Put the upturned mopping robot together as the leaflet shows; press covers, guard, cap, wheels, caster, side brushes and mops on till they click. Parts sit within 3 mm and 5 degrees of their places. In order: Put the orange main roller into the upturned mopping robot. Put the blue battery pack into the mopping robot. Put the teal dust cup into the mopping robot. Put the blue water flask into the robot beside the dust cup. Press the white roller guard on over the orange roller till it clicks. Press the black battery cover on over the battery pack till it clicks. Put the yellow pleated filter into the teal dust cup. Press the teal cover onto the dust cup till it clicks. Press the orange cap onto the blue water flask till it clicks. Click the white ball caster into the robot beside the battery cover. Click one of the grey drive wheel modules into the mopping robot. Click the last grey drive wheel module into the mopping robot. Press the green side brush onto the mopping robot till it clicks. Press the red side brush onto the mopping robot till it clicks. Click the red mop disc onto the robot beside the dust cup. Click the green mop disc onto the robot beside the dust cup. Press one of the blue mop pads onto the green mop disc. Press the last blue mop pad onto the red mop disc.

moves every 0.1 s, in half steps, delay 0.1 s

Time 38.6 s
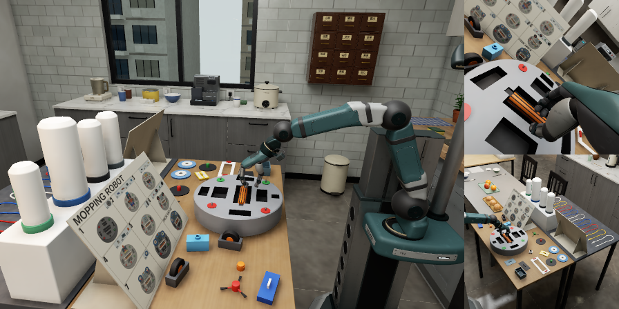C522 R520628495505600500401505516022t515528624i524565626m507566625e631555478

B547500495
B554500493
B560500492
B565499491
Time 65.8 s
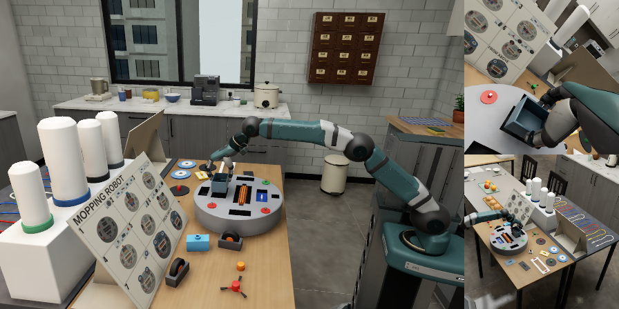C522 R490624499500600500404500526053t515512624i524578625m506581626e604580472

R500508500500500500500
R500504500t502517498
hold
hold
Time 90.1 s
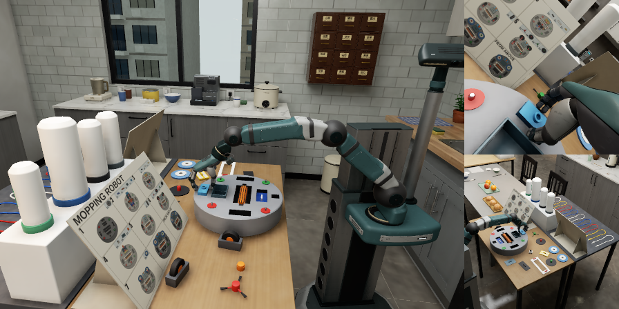C522 R474635502500600501400500504043t515519624i524576626m507576626e591577499

R503462493t501472499i500521500m500521500
R513456471500496502500t501468498
R521466449500492502500t500484498
R524480443500492500500t499500500
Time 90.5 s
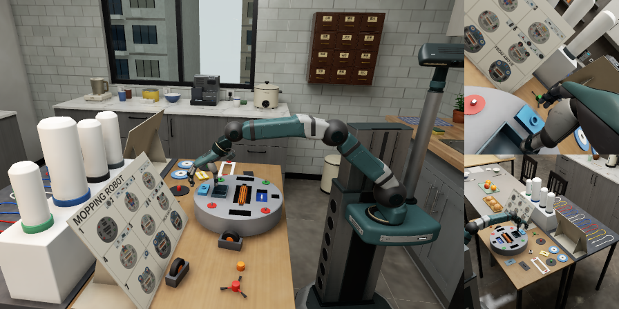C522 R475629499500600501400500503084t516495624i524594626m507594626e593575498

R520492454500492500500t499506501
R511498471t500505501
hold
R501500496
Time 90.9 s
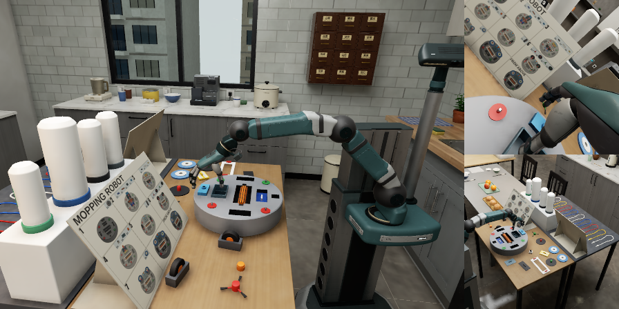C522 R479626490499600501400499498087t515495624i524597626m507597626e597572495

hold
hold
hold
B494500497
B484500491
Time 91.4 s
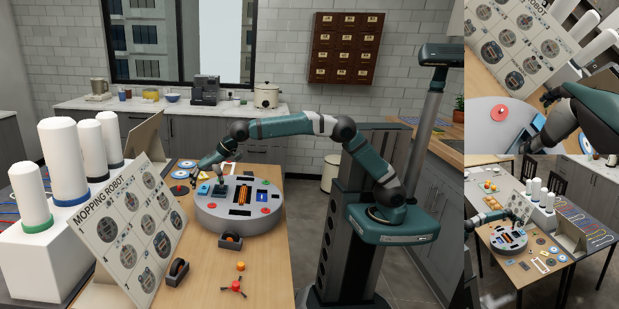C522 R479627490499600501400499498086t515496624i524597626m507597626e597571495

B473500484
B462501477
R500500502 B452501472
B444502469
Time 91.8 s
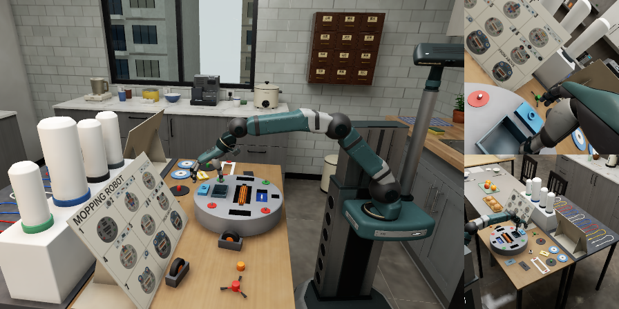C522 R478627506499600501400499501086t515496624i524597626m507597626e595571507

B438502466
B434502464
B431502464
B430503463
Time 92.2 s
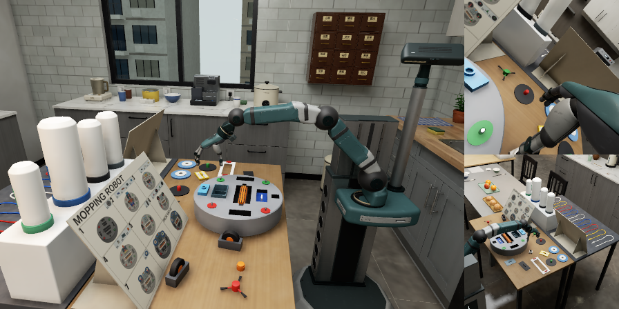C522 R477627548499600501401499511086t515496624i524597626m507597626e595571538

B431503463
B435502466
B441502471
B448502473
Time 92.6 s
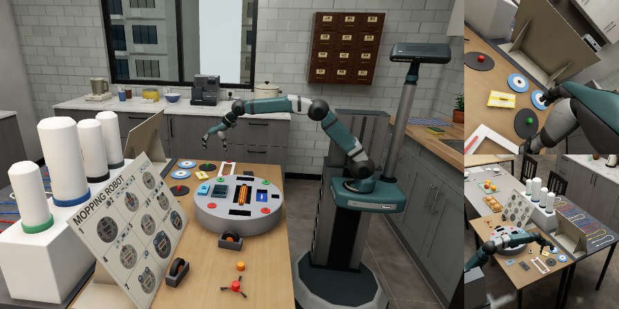C522 R481627595499600501402499522086t515496624i524597626m507597626e597571572

B457501477
B467501484
R499500494 B478501489
B489500495
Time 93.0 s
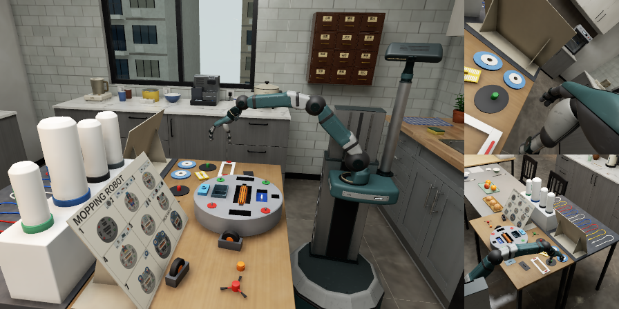C522 R487627625499600501404499528086t515496624i524597626m507597626e601571594

hold
hold
hold
hold
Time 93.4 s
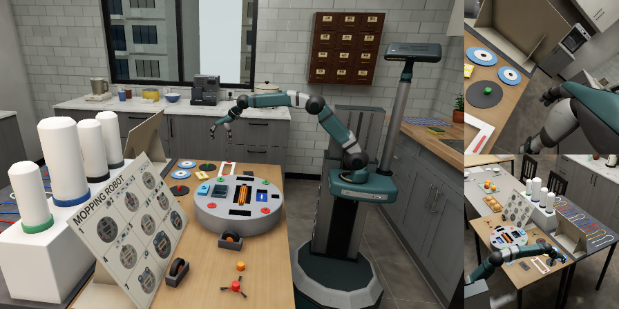C522 R488627629499600501404499529086t515496624i524597626m507597626e601571597

hold
R502500478500498500500
R505500456500494500500
R511502432500490500500
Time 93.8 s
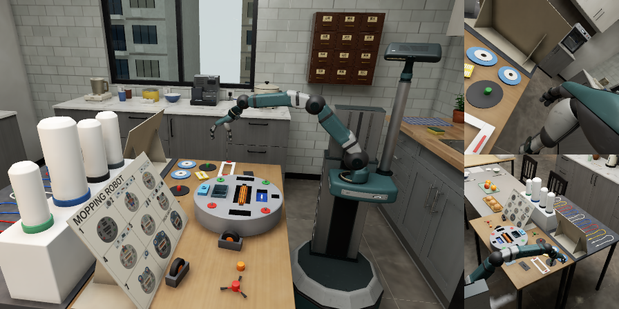C522 R488627628499600501404499529086t515496624i524597626m507597626e602571597

R517506418500488500500
R520512407500486500500
R521520404500486500500
R522534408498486501500
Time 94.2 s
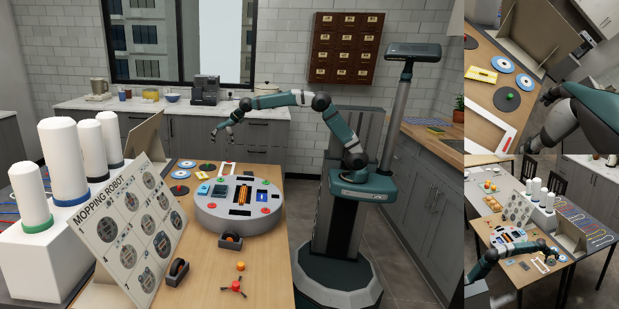C522 R491628612499600501402499520086t515496624i524597626m507597626e606566591

R523548417498488501500
R518560438500490500500
R511566458500494500500
R504560477
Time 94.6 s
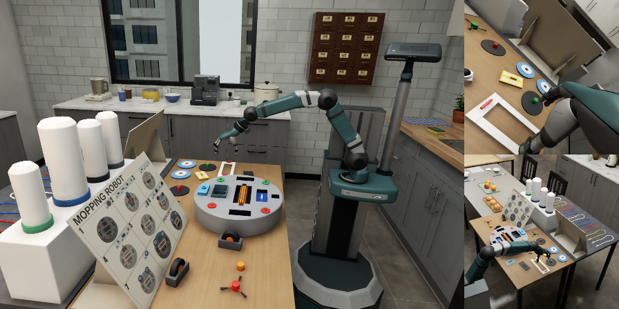C522 R495636597498600500401498512086t515496624i524597626m507597626e610563586

R501542490500498500500
R501522497
R502508499500500500500
hold
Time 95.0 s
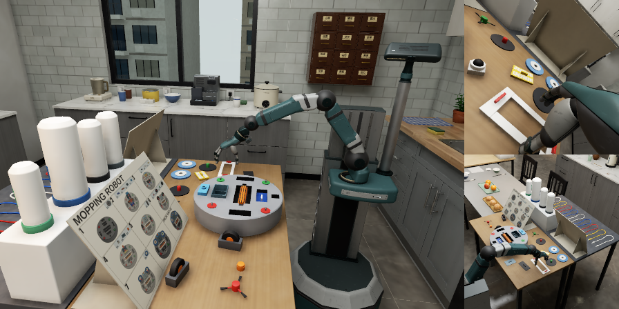C522 R496646593498600500400498510086t515496624i524597626m507597626e608564585

hold
hold
R501514497t500502500m500499500
R501526497t500506501i500498500m500497500
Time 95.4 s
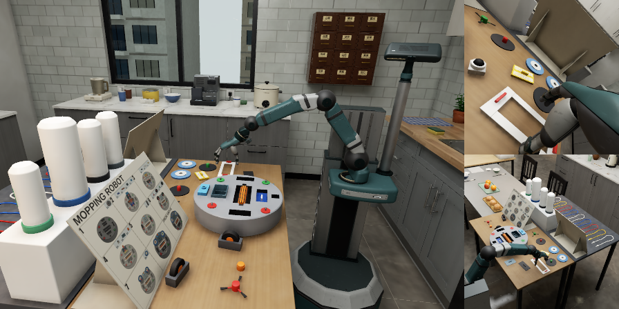C522 R496647593498600500401498510086t515496624i524597626m507597626e608564585

R501534497t500501500i500499500m500499500
R502534499t500505501i500497501m500497500
R502530499t499500500i499500500m500499500
R500522500t500504500i500498500m500497500
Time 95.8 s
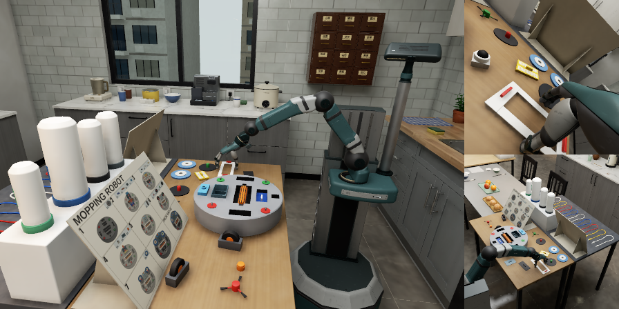C522 R496654592498600500401498510079t516500625i524595626m507594626e607565585

Rt500504500
R500508500i500498500
Ri500498500m500498500
Rt500506500i500498500m500498500
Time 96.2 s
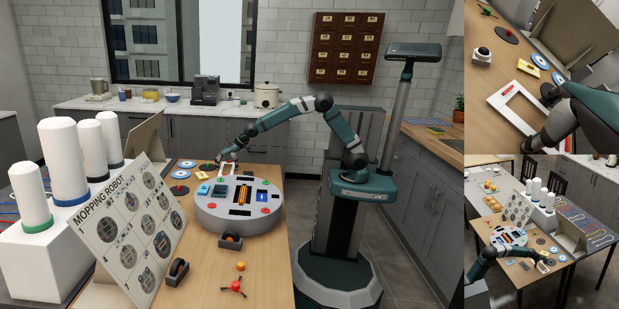C522 R496655592499600500401499510077t515501625i524593626m507592625e606566585

hold
Ri500499500m500497500
Rt500507501i500498500
Rm500497500
Ri500498500m500497500
R500506500t500507500
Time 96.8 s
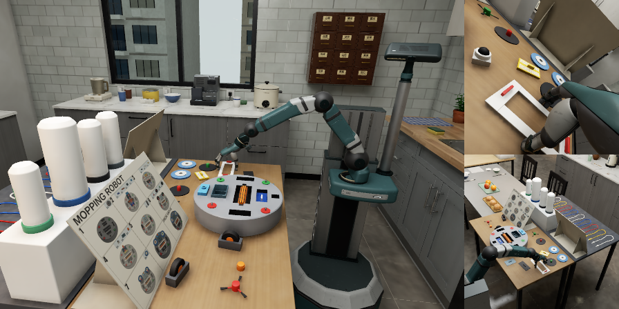C522 R496655592499600500400499510073t515501625i523590626m506590625e606566585

R500488500
R501464502
R511434503t500505500i500497500m500496500
R525416504
R545416507500502500500t500505500
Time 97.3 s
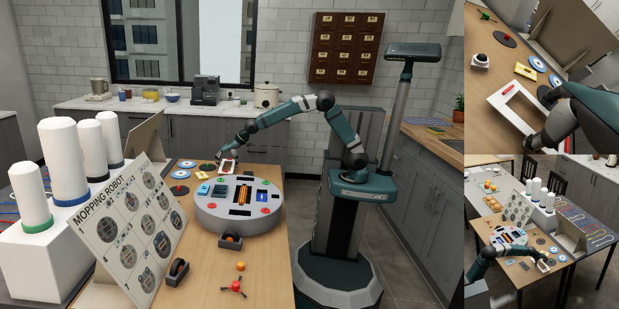C522 R497648593498600500401498510071t515504625i524590626m506590625e609564585

R563426511500504500500t500506500
R580442513500504500500
R592456513500504500500
R595474514499506498500
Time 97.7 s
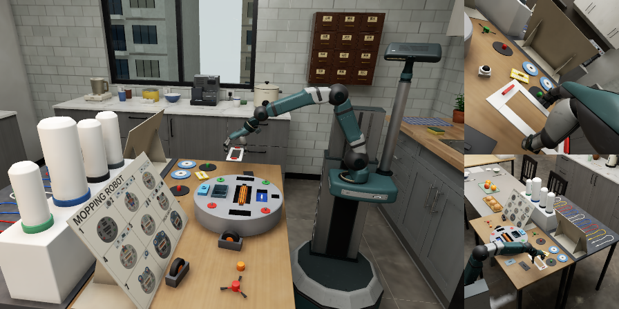C522 R509633595497600500401497512071t515504624i524589626m506589626e624556584

R594486513499506498500
R580494509501504497500
R563496507501502497500
R534500504
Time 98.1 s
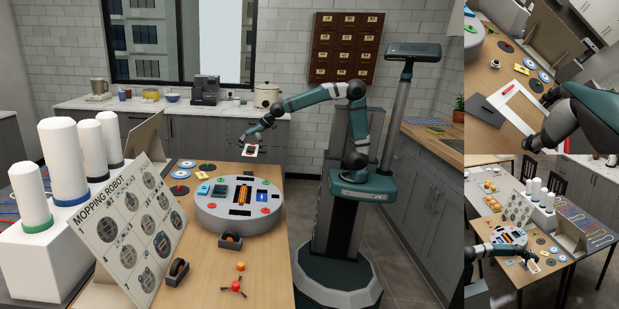C522 R528629597497600500401497516071t515504624i524589626m506589626e642551583

R513502502
hold
R501500502
hold
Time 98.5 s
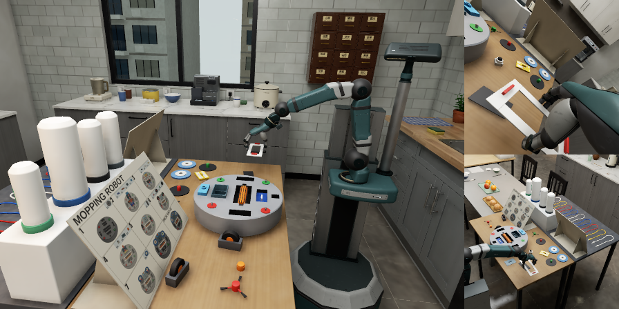C522 R532629597498600501401498516071t515504624i524589626m506589626e645550582

hold
hold
B502500500
B508500501
B518500502
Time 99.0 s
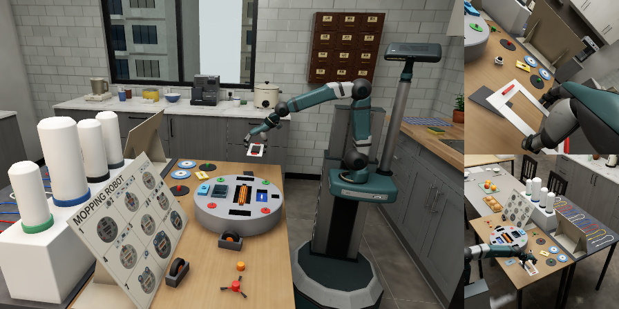C522 R533629597498600501401498516071t515504624i524589626m506589626e645550582

B528500502
B538500503
B547500504
R499500498 B554500505
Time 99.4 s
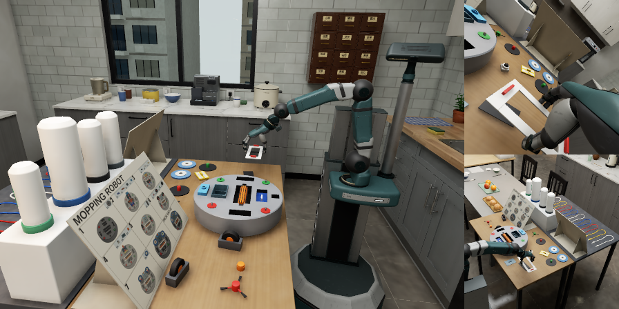C522 R530629587498600500401498516071t515504624i524589626m506589626e643550572

B561500505
B566501505
B569501505
B571500505
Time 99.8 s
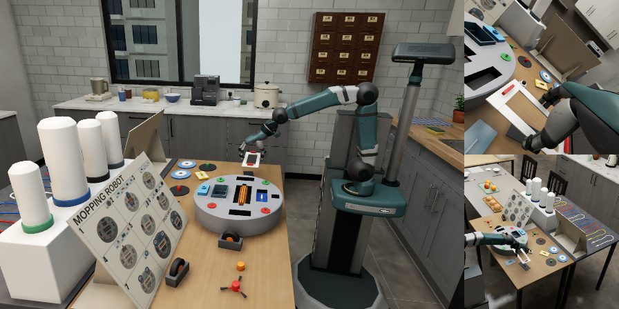C522 R524629561498600500401498514071t515504624i524589626m506589626e638550547

B572500504
B571500505
B567501505
B563500505
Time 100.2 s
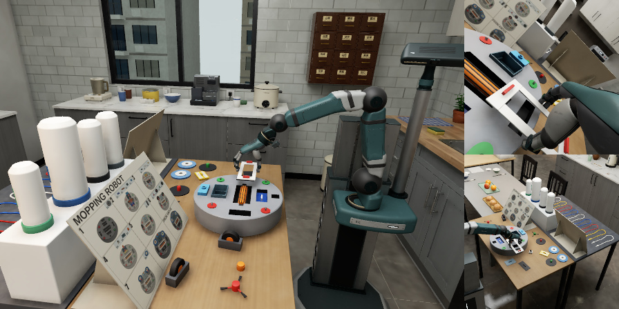C522 R518629530498600501401498513071t515504624i524589626m506589626e631550518

B558500503
B550500503
B542500504
B532500502
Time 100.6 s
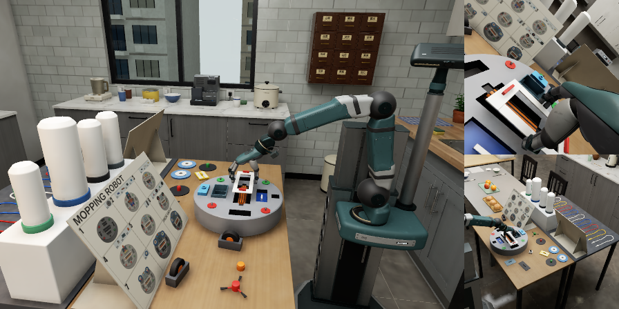C522 R514629507498600501401498512071t515504624i524589626m506589626e627550494

B523500501
B512500501
hold
hold
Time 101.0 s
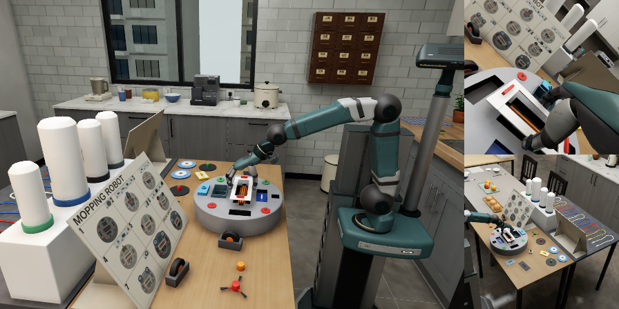C522 R511629494498600501401498511071t515504624i524589626m506589626e625550484

hold
hold
R503510510502500499500
R505518520504498498500
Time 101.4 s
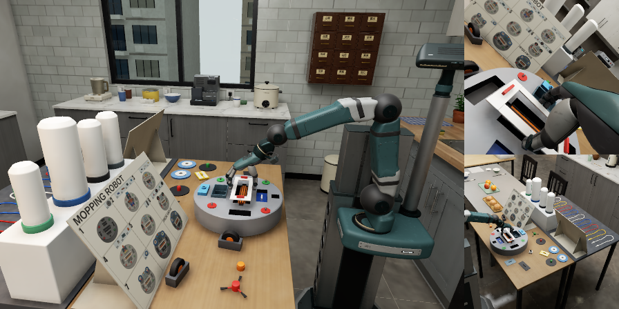C522 R511629494498600501401498511071t515504624i524589626m506589626e625550484

R505518515
R503512505
R501508502500500500500
R500506500
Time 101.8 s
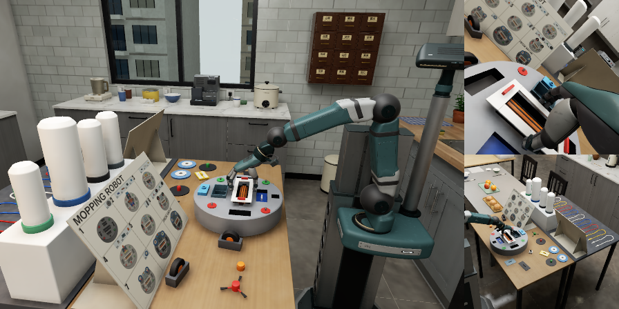C522 R512632496499600502401499511071t515504624i524589626m506589626e624550484

R500502500
hold
hold
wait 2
R499504498
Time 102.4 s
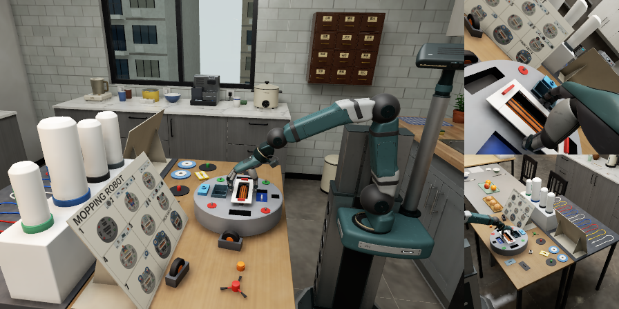C522 R512633497499600502401499511071t515504624i524589626m506589626e624550484

R499508498
R501510497
R502510499
hold
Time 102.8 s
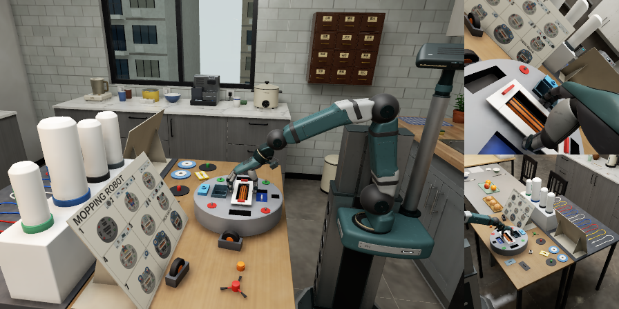C522 R512635496499600502401499511071t515504624i524589626m506589626e623550485

hold
hold
Rt500505500i500498500m500497499
Rt500502500i500499500m500499500
Rt500499500i500501500m500501500
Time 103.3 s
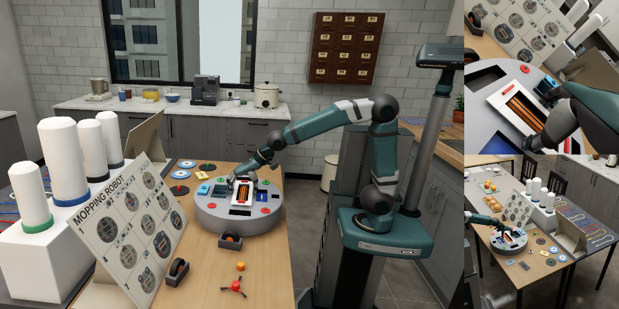C522 R512635496499600502401499511071t515504624i524589626m506589625e623550485

Rt500497500i500504500m500503500
Rt500495500i500505500m500505500
Rt500496500i500503500m500505500
Ri500502500
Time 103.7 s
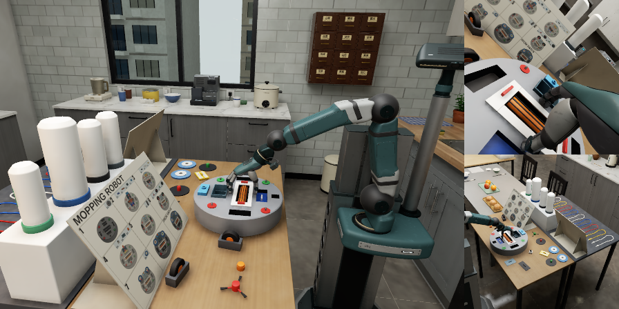C522 R512635496499600502401499511077t515501624i524593626m507592625e623550485

hold
R500498500
R500490500498504501500
R501482502496506502500
R501486502496506502500
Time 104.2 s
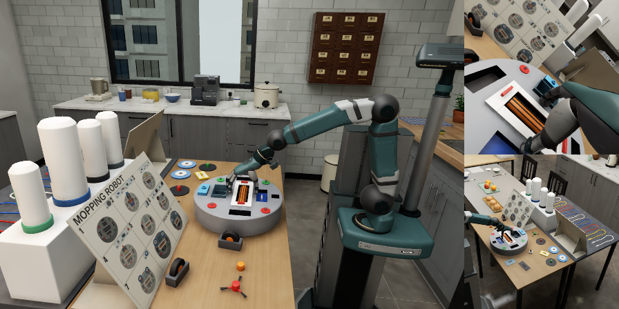C522 R512634496499600502401499512082t515498624i524595626m507595625e623550484

hold
R500500500
Rt500506500i500495500m500494500
Rt500513500i500489500m500488500
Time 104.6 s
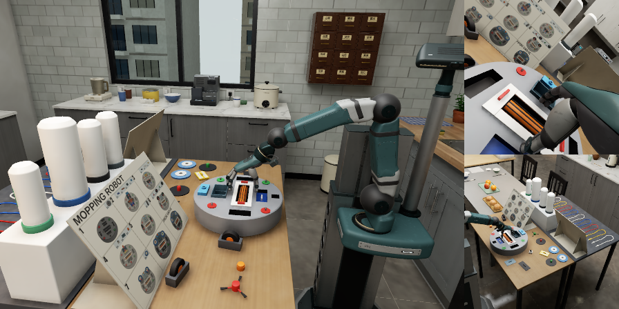C522 R512633496498600500401498514082t515498624i524595626m507595625e624550484

Ri500489500m500488500
Rt500512500i500489500m500488500
Rt500502500i500500499m500499500
Rt501510500i500496500m500495499
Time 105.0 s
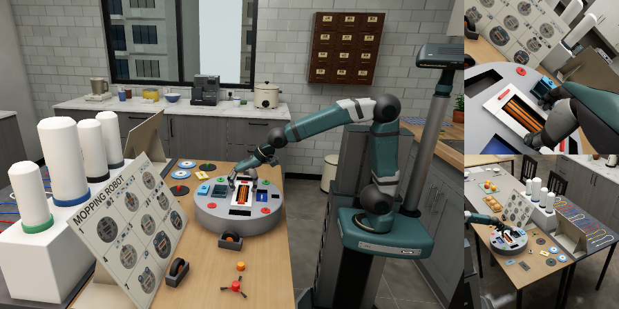C522 R512633496498600500401498514059t515510624i524584626m507584625e624550484

Rt500503500i500496500m500497500
Rt500499500i500498500m500499500
Rt500509498i500494499m500494499
Rt499500500i500499500m500499500
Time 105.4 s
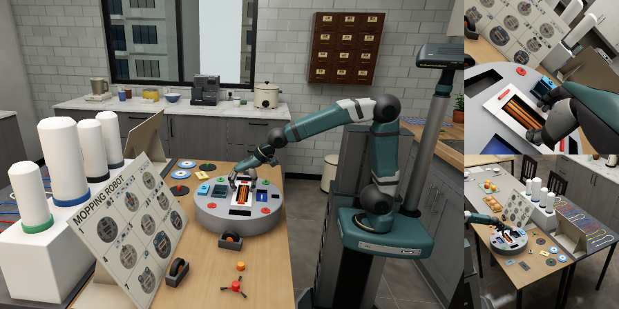C522 R512633496498600500401498514048t515516624i524579625m506578625e624550484

Rt500510499i500495500m500495499
Rt500496501i500501501m500502501
Ri500501500
hold
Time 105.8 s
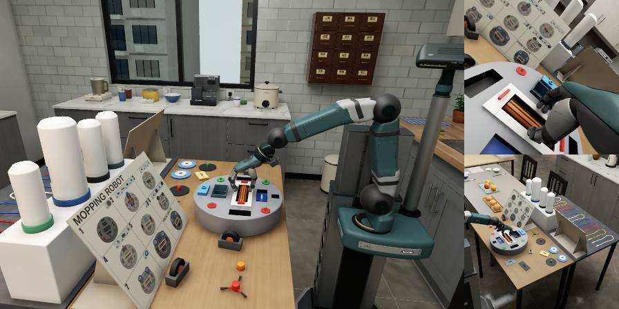C522 R512633496498600500401498514039t515522624i524575625m506575625e624550484

Rm500501500
hold
R500506500
R500514500
R500520500
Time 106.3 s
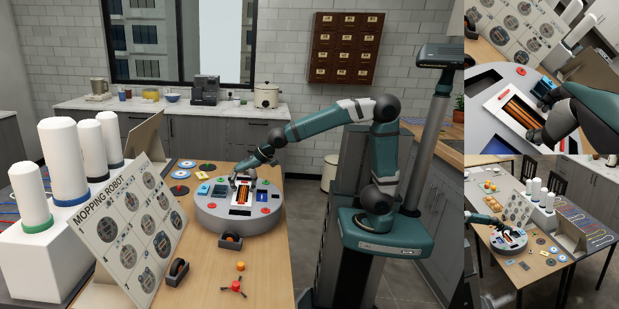C522 R512633496498600500401498514046t515516625i524577625m507577625e624550484

R500520500
R500528500
R500534500
R500534500
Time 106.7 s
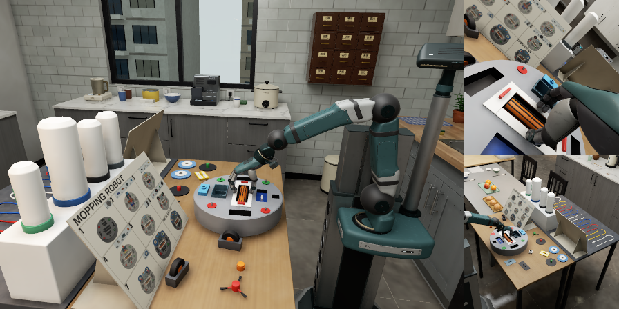C522 R512634496498600500401498514046t515516624i524577625m506577625e623550485

hold
hold
R502524499
R502514499
